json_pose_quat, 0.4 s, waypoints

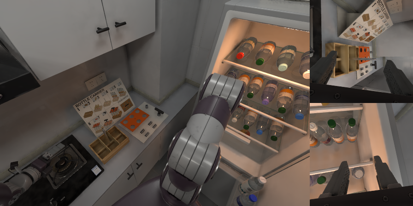R 249 -619 1175, 39 -79 -47, 90 44 0, 50. L 539 168 1079, 60 -67 -43, -6 -57 82, 94. Base. Head -36 46. Camera 7 -48 1759, 56 -41 -72, -59 -81 0
{"right": {"position": [0.249, -0.619, 1.175], "rotation": [0.437, 0.454, 0.728, -0.270], "gripper": 0.050}, "left": {"position": [0.539, 0.168, 1.079], "rotation": [0.445, 0.837, 0.122, 0.294], "gripper": 0.094}, "base": [0.000, 0.000, 0.000], "head": [-0.629, 0.803]}

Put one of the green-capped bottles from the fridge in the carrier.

{"right": {"position": [0.219, -0.744, 1.212], "rotation": [0.540, 0.445, 0.589, -0.404]}, "left": {"position": [0.539, 0.167, 1.079]}, "head": [-0.627, 0.803]}
